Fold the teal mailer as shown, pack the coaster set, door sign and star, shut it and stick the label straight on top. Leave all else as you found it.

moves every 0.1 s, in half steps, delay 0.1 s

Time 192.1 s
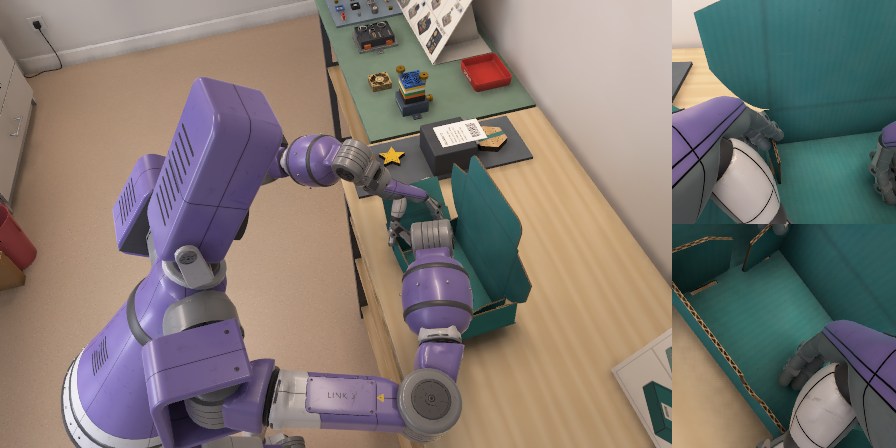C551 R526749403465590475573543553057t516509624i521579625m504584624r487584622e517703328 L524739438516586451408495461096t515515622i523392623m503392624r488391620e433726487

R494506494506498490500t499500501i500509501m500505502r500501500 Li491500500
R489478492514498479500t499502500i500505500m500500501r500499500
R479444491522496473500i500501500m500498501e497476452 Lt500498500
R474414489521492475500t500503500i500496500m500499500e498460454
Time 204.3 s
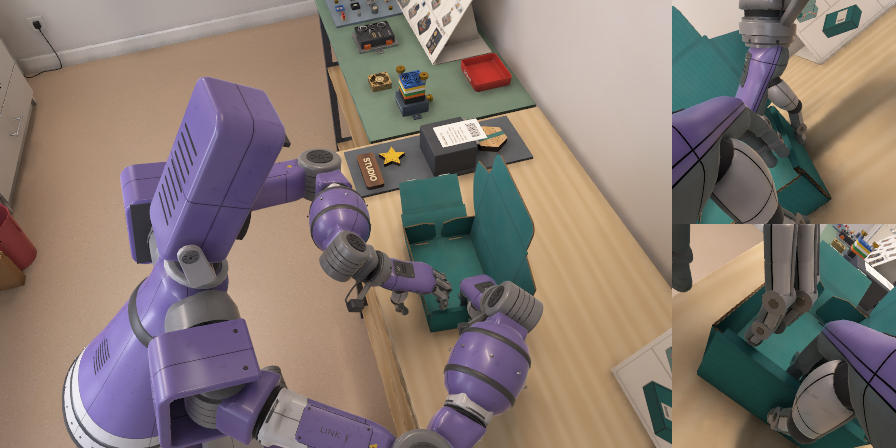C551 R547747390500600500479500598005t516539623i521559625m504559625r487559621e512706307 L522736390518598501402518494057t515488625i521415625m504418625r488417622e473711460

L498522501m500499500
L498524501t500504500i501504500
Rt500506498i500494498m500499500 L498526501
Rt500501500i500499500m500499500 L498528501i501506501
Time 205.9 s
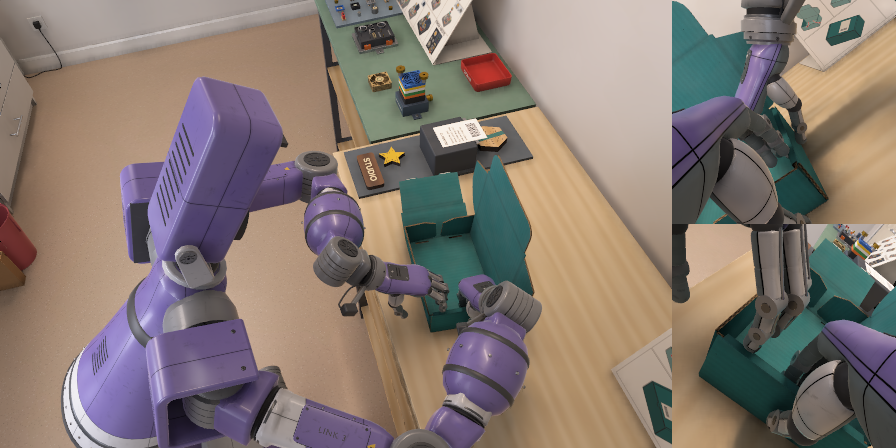C551 R546746390500600500479500598010t515536624i521561626m504561626r487560621e512706307 L522738390525597499403525493059t515489625i521413626m504417625r488417622e471714461

hold
R507504501 Li500518500
hold
Li500519499
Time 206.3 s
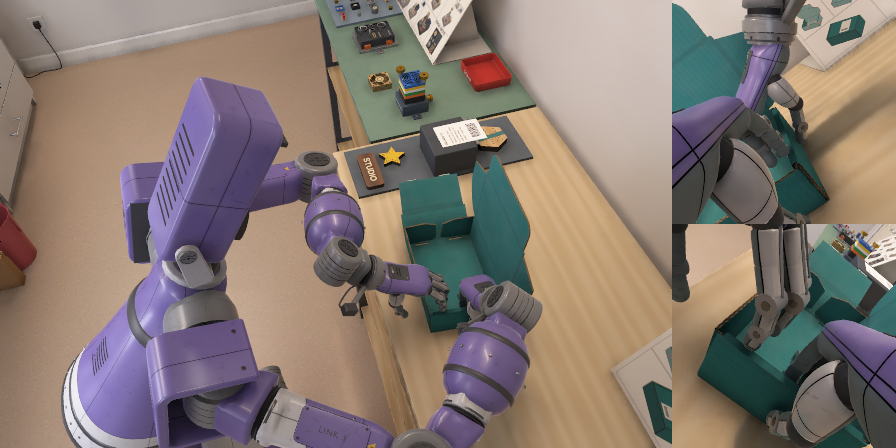C551 R546747390500600500479500598010t516536623i521561626m504561626r487560621e512706308 L522738390525597499403525493059t515489625i521414626m504417625r488417622e471714461

hold
Li500520499
Li500520499
L498532501i500521498
Rt499496501i500498499m500498499r500501501 L496516502e505490497
Rt499500501i500494499m500494499r500497501 L494486506504510516500i500522498e504474507
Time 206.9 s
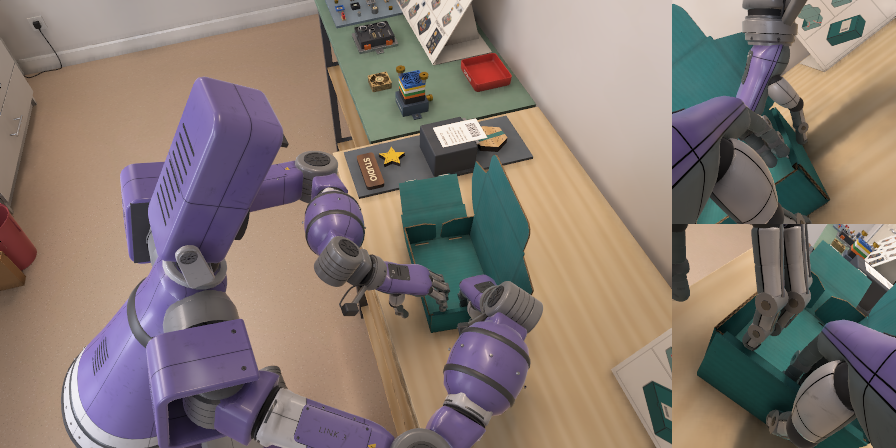C551 R547747390500600500479500598010t516536623i521561626m504561626r487560621e512706308 L522738390524597500403524493059t515489625i521414626m504417625r488417622e471714461

L488450511502524512500i499517499m500501500e495460525
R500500500t500503501i500501500m500495500r500495500 L484426529502530508500t500496500i499500500m500505500r500505500
Rt500499500m500495500r500494500 L478426552502530508500i500493501
R500502500500498500500t500504498i500497499m501499499 L475442572502526508500t500496500i500494501m500505500r500505500
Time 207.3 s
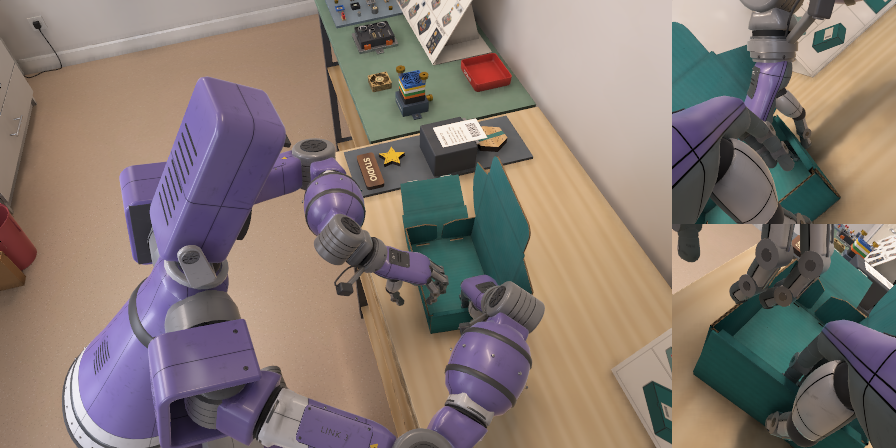C551 R547747390500600500479500598008t515534625i521558625m504556625r487557622e512706308 L520729393518598499402518507049t515489625i521431625m504419625r488418622e469706467

R500500500500494500500t501513496i499491498m501497498 L474452587500522509500t500496500m500504500r500504500
R500500500500490500500t502521492i499488496m501496497r501497499 L475466590500522509500i500501500m500501500
R500500500500484500500t502521492i499489496m500495497r501496498 L477472594502524508500t500492499i500504499m500502499
R500500500500480500500m500494497 L480480599504530507500t500498500i500501500m500501500
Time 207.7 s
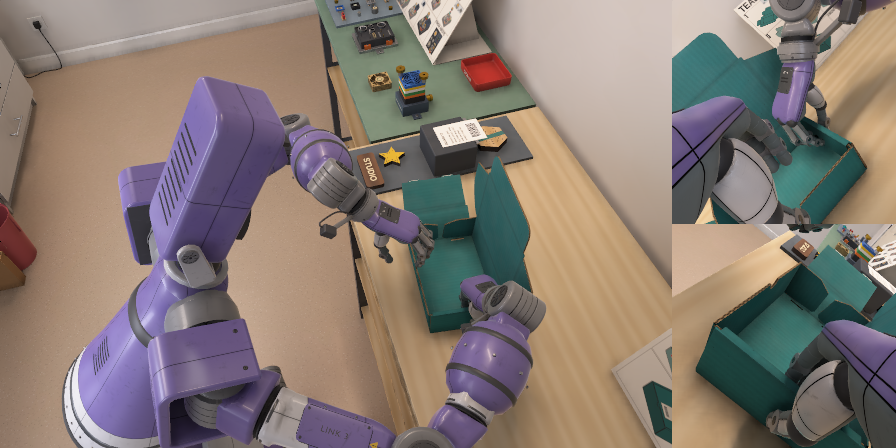C551 R547747390500600500475500597005t516536624i521557625m504555625r487553622e513706308 L514718410512599497404513524044t515483625i521425626m504424625r488424622e457701482

R500500500500480500500i499488496 L486488598503536505500i500498500
R502500499500484500500i500487495r500499499 L490492600503540505500e420492545
R500500500500488500500t500518493i500487495m500496498 L491496602503542505500
R500500500t500509497i500494498m500498499 L492498600503542505500
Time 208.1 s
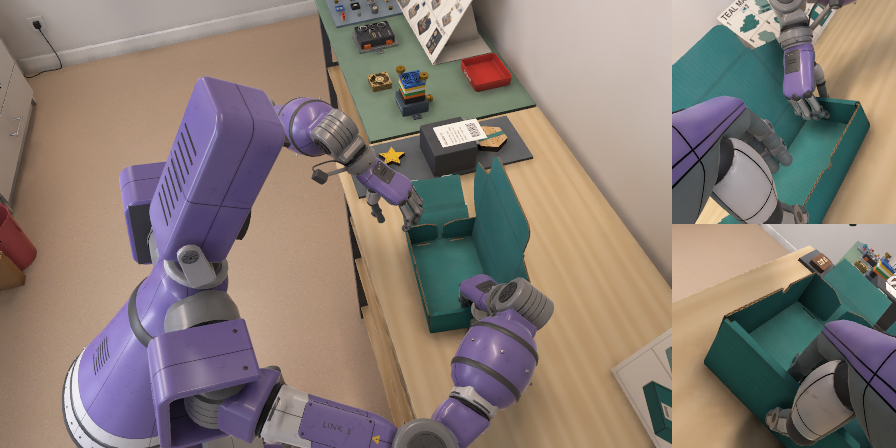C551 R547747390500600501463499593004t517537624i520557625m504554624r488551621e514706312 L511715428508600496411509545040t515481625i521426625m504425625r488424622e439700494

Rt499500500i499500500m500501500r500500501 L494502599503542505500
R500502500498498501500t499499500i499501500r500501501 L495510602502542504500
R500500500t500501500i500499500 L499518600500540500500
R498472501500508500500t500501500i500500499 L502528598495538496500
